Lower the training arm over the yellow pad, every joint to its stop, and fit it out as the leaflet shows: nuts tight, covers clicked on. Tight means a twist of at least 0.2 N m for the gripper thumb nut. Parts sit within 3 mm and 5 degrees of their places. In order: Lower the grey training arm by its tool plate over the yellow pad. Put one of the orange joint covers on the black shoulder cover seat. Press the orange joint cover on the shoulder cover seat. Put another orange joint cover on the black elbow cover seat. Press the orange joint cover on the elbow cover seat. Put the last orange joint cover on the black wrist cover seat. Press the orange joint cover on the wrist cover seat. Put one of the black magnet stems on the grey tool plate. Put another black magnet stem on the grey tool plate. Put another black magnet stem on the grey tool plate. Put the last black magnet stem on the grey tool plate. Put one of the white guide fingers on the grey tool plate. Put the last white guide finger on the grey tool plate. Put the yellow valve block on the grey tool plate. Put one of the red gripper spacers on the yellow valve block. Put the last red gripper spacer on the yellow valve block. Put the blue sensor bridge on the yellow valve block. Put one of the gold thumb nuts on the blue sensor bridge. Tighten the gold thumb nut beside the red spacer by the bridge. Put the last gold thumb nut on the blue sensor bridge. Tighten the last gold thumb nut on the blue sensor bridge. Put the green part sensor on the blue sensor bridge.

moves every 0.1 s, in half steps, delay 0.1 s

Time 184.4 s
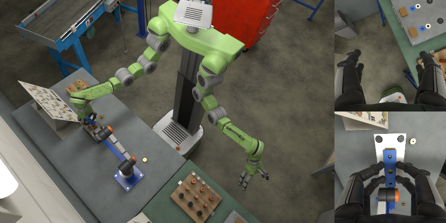C560 R386824425498600500569501573022t519481646i518519646m482519646r482481646e447772472 L633806322523587455407505463126t518574647i518426647m482426647r482574647e588784413

R500514504
R500510504
hold
hold
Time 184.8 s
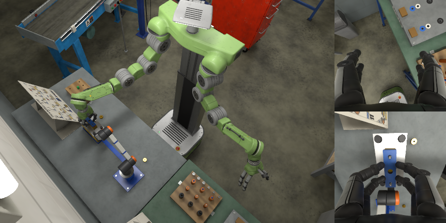C560 R386827425498600500569501573022t519481646i518519646m482519646r482481646e448773473 L633806322523587455407505463126t518574647i518426647m482426647r482574647e588784413

Rt500511496i500484494m500484494r500516494
Rt500504499i500495499m500495499r500506499
Rt500499500i500501500m500501500r500499500
Rt500499500i500501500m500501500r500499500
Rt500498500i500501500m500501500r500498500
Rt500498500i500502500m500502500r500498500
Rt500497500i500503500m500503500r500497500
R502494502500498500500
R502472502498494500500t500498500i500503500m500503500r500497500
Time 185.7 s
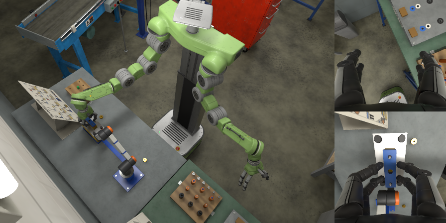C560 R386827425498600500569501573030t519477646i518523646m482523646r482477646e448773473 L633806322523587455407505463126t518574647i518426647m482426647r482574647e588784413

R508454503496484500500t500498500
R530458503494464501500
R556478501492444503500
R584500498490422505500
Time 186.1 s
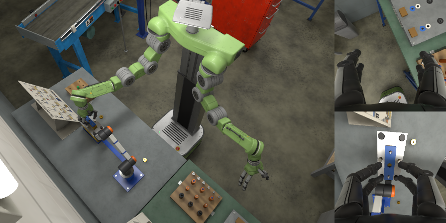C560 R388820424498600498561503579035t519475646i518525646m482525646r482475647e450772474 L633806322523587456407505463126t518574647i518426647m482426647r482574647e588784413

R604518496489404507500
R614528495489396511500
R614534491491394513500
R615538485493394515500
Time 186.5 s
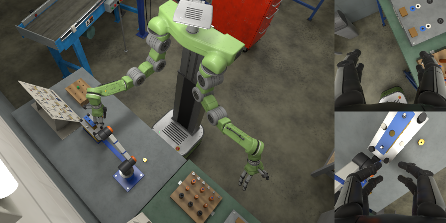C560 R410822423496599487495513599035t519474646i518526646m482526646r482474647e466781482 L633806322523587456407505463126t518574647i518426647m482426647r482574647e588784413

R613540479494394517500
R610540469498394518500
R605538460500394518500
R602538448504398518500
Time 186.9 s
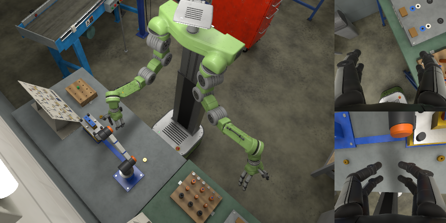C560 R434830418496598480424510564035t519474646i518526646m482526646r482474647e482788490 L633806322523587456407505463126t518574647i518426647m482426647r482574647e588784412

R597540439505410516500
R590540427509446507500
R585540418512482499500
R580536410514498497500
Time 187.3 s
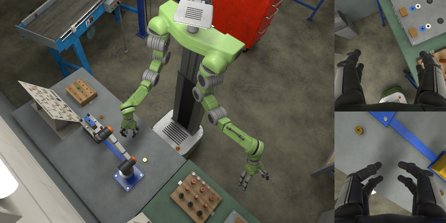C560 R455839404497599483400498508035t519474646i518526646m482526646r482474647e487789485 L633806322523587455407505463126t518574647i518426647m482426647r482574647e588784412

R575538406514500497500
R570544409512502497500
R562550418510502497500
R545552443508502497500
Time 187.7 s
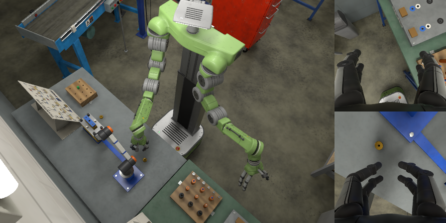C560 R472849384499600495400499506035t519474646i518526646m482526646r482474647e489785463 L633806322523587455407505463126t518574647i518426647m482426647r482574647e588784413

R523548472504502500500
R509532491500502500500
R500516500
hold
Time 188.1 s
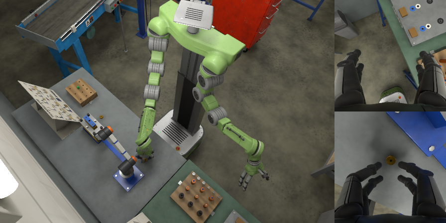C560 R479859376499600501400499506035t519474646i518526646m482526646r482474647e490781451 L633806322523587456407505463126t518574647i518426647m482426647r482574647e588784413

hold
hold
hold
hold
